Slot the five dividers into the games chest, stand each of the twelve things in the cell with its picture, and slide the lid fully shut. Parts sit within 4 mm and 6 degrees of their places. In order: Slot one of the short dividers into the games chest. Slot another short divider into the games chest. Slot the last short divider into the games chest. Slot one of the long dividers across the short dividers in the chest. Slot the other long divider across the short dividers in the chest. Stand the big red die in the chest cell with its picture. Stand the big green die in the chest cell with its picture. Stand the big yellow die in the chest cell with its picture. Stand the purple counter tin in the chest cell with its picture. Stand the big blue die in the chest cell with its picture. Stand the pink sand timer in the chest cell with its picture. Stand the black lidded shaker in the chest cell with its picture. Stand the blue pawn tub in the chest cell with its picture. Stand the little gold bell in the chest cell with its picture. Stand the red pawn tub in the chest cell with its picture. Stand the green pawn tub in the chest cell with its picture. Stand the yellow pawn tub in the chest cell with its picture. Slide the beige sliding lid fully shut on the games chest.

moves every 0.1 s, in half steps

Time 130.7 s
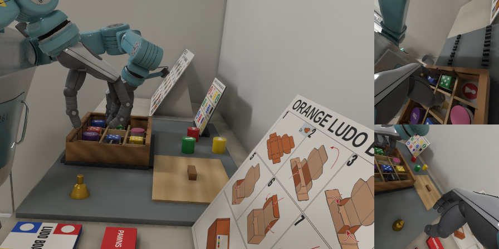C515 R463544398500600500586500551043t515518624i521575625m504576625e400526336 L458566491506600496586493450020t515467624i521403625m505460564e444512538

R474560523500444503500i500495500m500495500 L498458519500472500500
R474562526502442501500t500504500i500496500m500496500 L497470533502450501500e485480547
R476566527500440500500t500501500i500498500m500499500 L496478543500438503500e483484560
R476566524500442500500t500507499i500495499m500498500 L495480542500436503500e478486567
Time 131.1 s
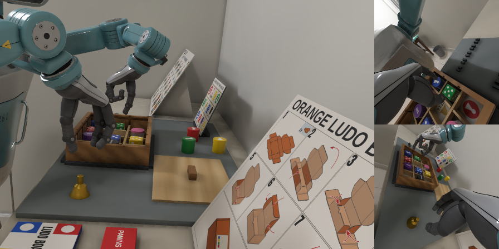C515 R458557403500600500557500582034t515522624i521571625m504572625e396528335 L457560497506600499598494484020t515467624i521403625m505460564e441508547

R481558518500456500500t500499500i500499500m500501500 L495482542499436502500
R488544511500474500500t500506499i500496499m500498499 L495484542502436501500
R493530505500488500500t500499500i500502500m500499500 L495484542500436503500
R497520500t500504500i500498500 L496486543499436502500e462494570
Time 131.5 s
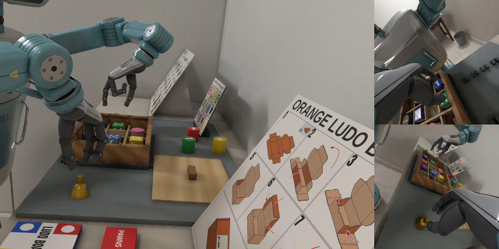C515 R456566405500600500542500591029t515525624i521569625m504570625e396530335 L456557506505600502595495530020t515467624i521403625m505460564e436507561

Rt500498501i500502501 L496484543499436502500e455490569
R500502500 L496484543500436500500e454490568
Ri500502500 L495486542500436500500e446492565
L496488543499436502500
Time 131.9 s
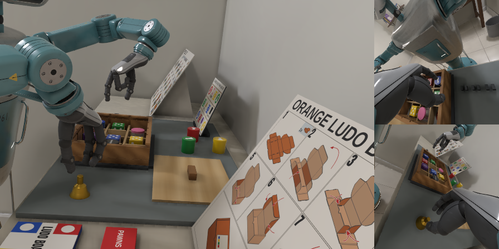C515 R456566405500600500542500591031t515524625i521570625m504570625e396529335 L455554515504600503572495570020t515467624i521403625m505460564e425505575

L496484543499436502500
L494486543499436502500
L495486542499436502500e433500552
L496486543499436502500
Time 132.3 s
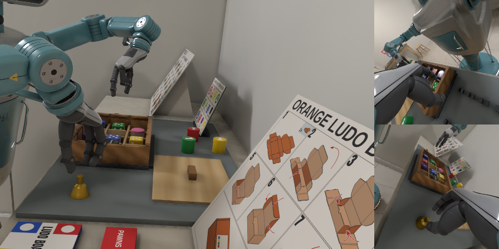C515 R456566405500600500542500591032t515524625i521570625m504570625e396530335 L454551524501600503533497594020t515467624i521403625m505460564e412506588

L496486543500438500500
L496486543500438500500
L495486542498436499500
L495486542497436500500
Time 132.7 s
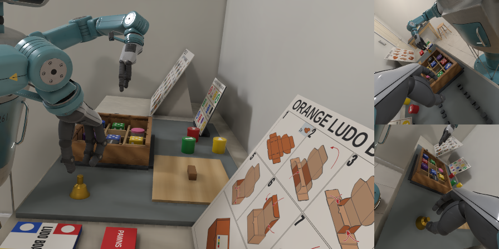C515 R456566405500600500542500591032t515524625i521570625m504570625e396530335 L453548533500600503487497599020t515467624i521403625m505460564e398509596

L494486543497436500500
L495486542500436500500
L495486542500436500500e454534520
L496486543500436500500e458538518
